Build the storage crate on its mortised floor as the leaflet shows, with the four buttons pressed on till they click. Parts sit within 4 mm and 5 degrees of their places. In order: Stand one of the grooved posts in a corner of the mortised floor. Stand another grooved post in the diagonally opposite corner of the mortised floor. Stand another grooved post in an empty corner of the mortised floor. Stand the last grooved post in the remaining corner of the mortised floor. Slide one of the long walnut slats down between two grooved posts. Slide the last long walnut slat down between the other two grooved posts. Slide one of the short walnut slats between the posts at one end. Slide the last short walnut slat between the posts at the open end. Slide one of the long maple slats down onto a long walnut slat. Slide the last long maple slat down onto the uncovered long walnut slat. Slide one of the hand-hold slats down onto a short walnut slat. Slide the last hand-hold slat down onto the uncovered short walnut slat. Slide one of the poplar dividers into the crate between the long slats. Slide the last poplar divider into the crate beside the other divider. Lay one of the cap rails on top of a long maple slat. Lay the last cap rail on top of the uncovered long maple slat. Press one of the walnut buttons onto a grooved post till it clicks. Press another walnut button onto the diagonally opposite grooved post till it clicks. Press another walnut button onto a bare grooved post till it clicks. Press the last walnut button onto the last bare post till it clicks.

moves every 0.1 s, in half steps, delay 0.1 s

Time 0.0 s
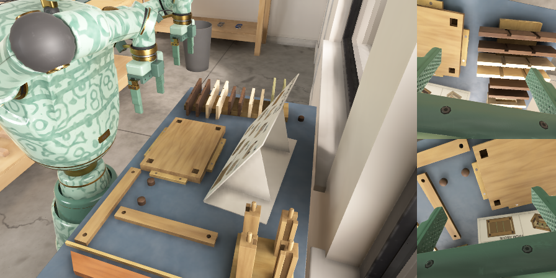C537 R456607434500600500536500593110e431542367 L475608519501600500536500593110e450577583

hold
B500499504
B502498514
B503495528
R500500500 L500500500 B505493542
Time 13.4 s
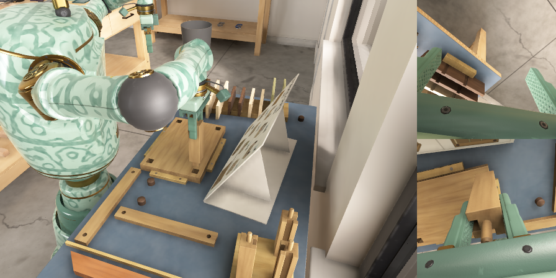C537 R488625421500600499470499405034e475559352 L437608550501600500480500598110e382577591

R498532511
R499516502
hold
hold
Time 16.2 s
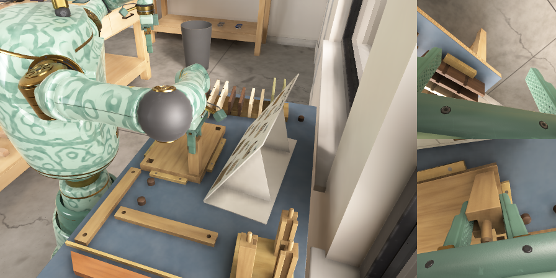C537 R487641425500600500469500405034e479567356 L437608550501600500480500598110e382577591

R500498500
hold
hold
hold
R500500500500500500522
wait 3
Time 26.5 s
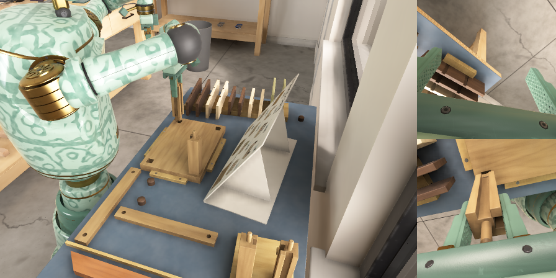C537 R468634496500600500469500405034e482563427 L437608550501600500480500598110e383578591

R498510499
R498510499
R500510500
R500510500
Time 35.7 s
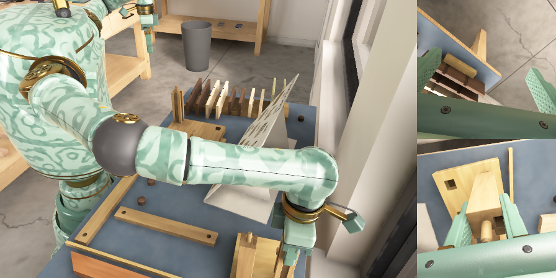C537 R537632335501600501479501402034e465569338 L437608550501600500480500598110e383578591

R492402509
R483392518
R473392530
R461400544
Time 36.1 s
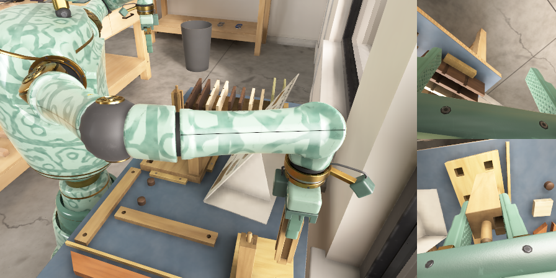C537 R535614337501600501479501402034e463562337 L437608550501600500480500598110e383578591

R454412556
R447428570499502502500
R440446580
R436462590502502501500
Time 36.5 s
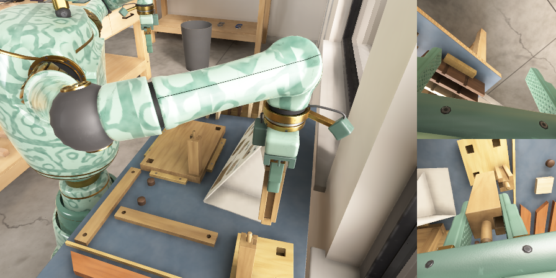C537 R525597350501600500478500402034e457555334 L437608550501600500480500598110e383578591

R437476595503502502500
R441490600
R443500604501502503500
R449508606
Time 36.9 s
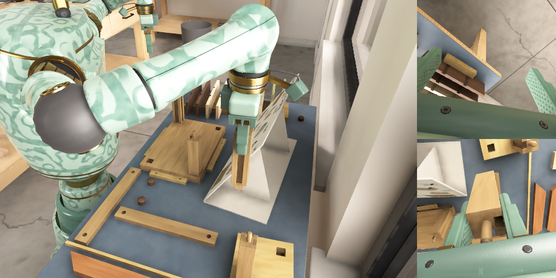C537 R511593372501600500477500403034e453554332 L437608550501600500480500598110e383578591

R454516609502502501500
R462522612502502501500
R469526612502502501500
R478528613502502501500
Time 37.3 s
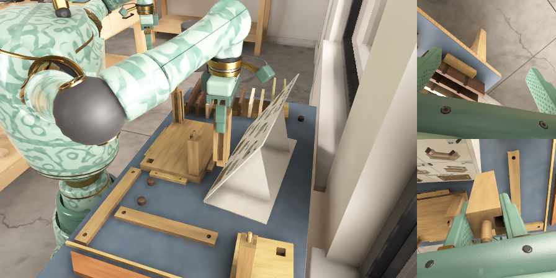C537 R504596391500600499475499403034e458554336 L437608550501600500480500598110e383578591

R486530615
R493532615503502499500
R498534616503502499500
R502534616503502499500
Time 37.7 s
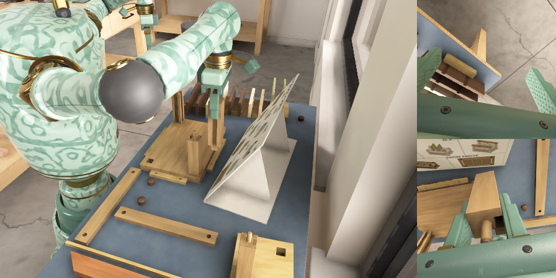C537 R502603416500600499473499404034e472553351 L437608550501600500480500598110e383578591

R506530614502502501500
R508528615502502501500
R510524615
R511516618501502498500
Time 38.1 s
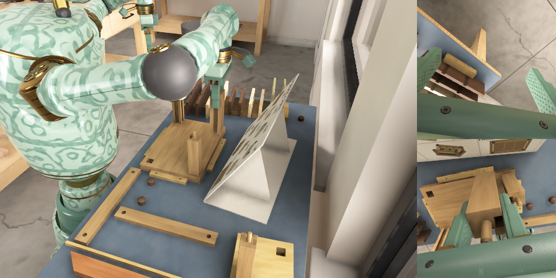C537 R504609440500600499472499404034e483554371 L437608550501600500480500598110e383578591

R510510619
R507502617503502499500
R504502618503502499500
R502510616
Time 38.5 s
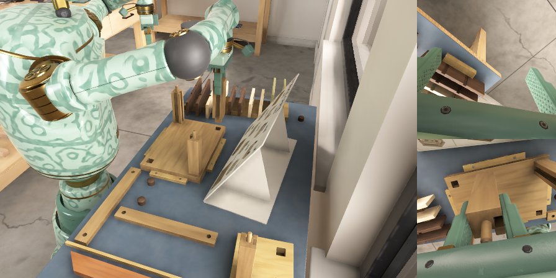C537 R506610460500600499471499404034e487555388 L437608550501600500480500598110e383578591

R499524610501502498500
R499554585
R498580561
R498588532
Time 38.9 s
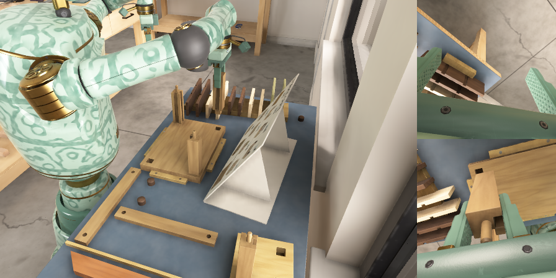C537 R506617480500600499470499405034e487558410 L437608550501600500480500598110e383578591

R497578515
R497556505
R497534501
R498516499
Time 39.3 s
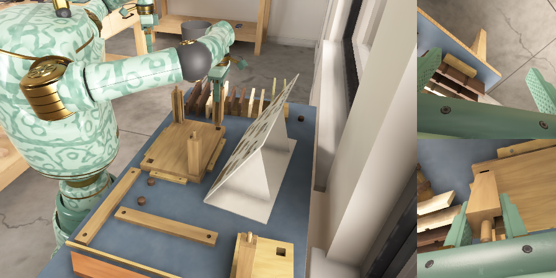C537 R506632483500600500470500405034e487568414 L437608550501600500480500598110e383578591

hold
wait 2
R499500502
R501504503502502501500
R501508503
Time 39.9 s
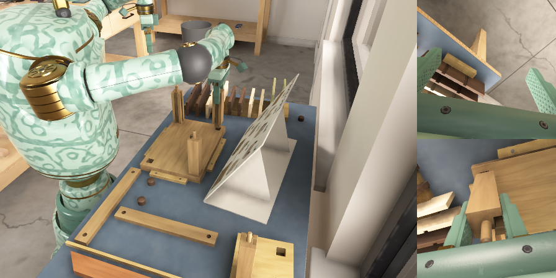C537 R506633483500600500470500405034e488570414 L437608550501600500480500598110e383578591

R499510502
R497510501
R498510499
R500510500
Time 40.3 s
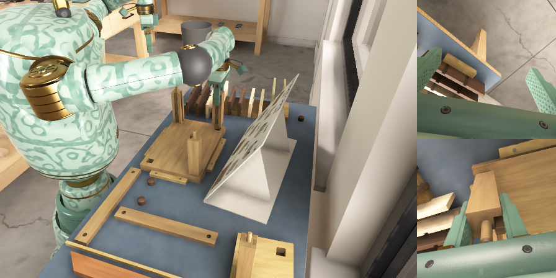C537 R506636484500600501469500405034e488572415 L437608550501600500480500598110e383578591

R500510500
R498510499
R498510499
R498510499
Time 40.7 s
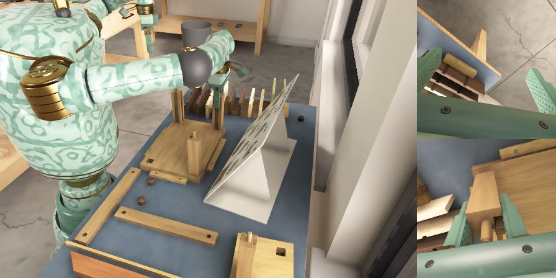C537 R506638484500600500469500405034e488573415 L437608550501600500480500598110e383578591

R498510499
R498508499
R498508499
R498508499
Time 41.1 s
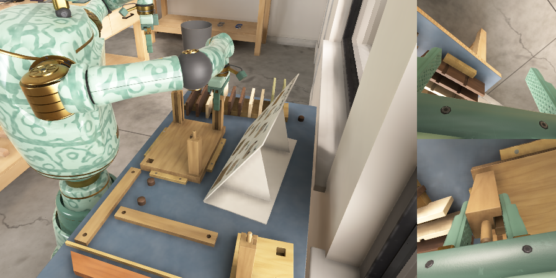C537 R506640484500600501469501405034e488574415 L437608550501600500480500598110e383578591

R497506501
R498504499
hold
hold
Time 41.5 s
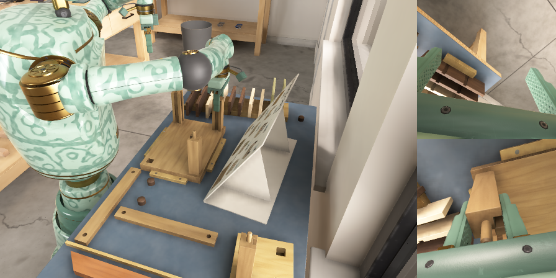C537 R506641484500600501469501405034e488574415 L437608550501600500480500598110e383578591

R500498500
hold
hold
hold
R498500499500500500522
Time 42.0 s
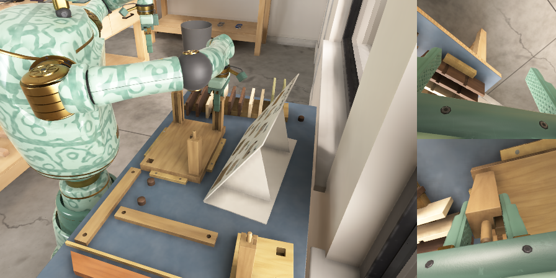C537 R506641484500600501469500405034e488575415 L437608550501600500480500598110e383578591

hold
hold
hold
hold
R498490499
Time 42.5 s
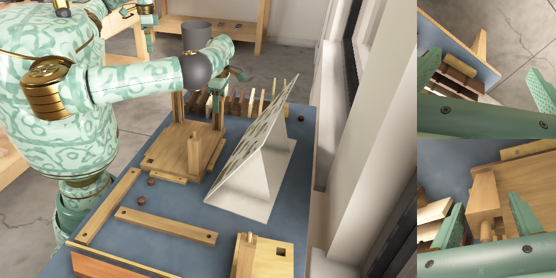C537 R506641484500600500469500405056e488575415 L437608550501600500480500598110e383578591

R498478499
R499462502
R499448502
R500432493
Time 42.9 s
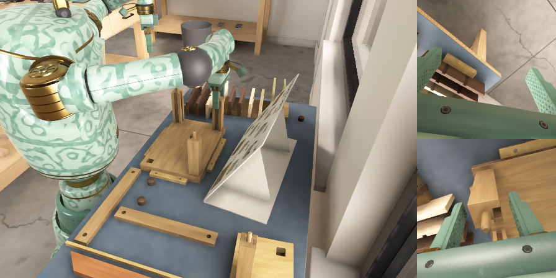C537 R506636484500600501469501405056e488572415 L437608550501600500480500598110e383578591

R502416482500498500500
R504418457
R507426431
R511446407499498502500
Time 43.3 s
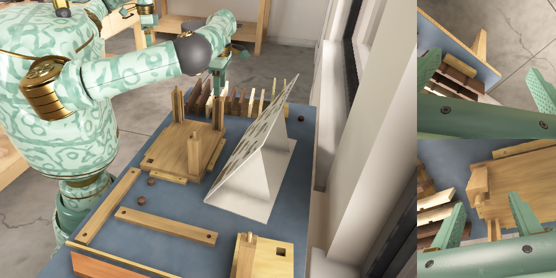C537 R507618476500600501470501405056e488560406 L437608550501600500480500598110e383578591

R513464396
R512478391499498502500
R512486388
R511492385498498499500
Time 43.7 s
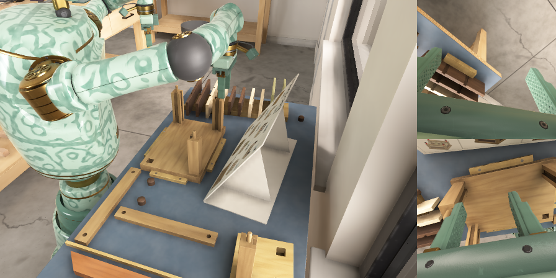C537 R510612454500600501471501404056e487556385 L437608550501600500480500598110e383578591

R508496386498498499500
R508498386499496502500
R507498385
R507496385497498501500
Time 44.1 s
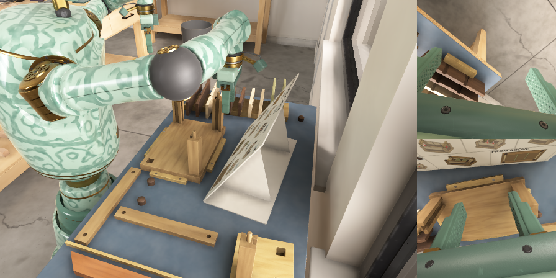C537 R511612434500600501473501404056e483556370 L437608550501600500480500598110e383578591

R504492385497498501500
R501488386
R498486384499498502500
R495484384
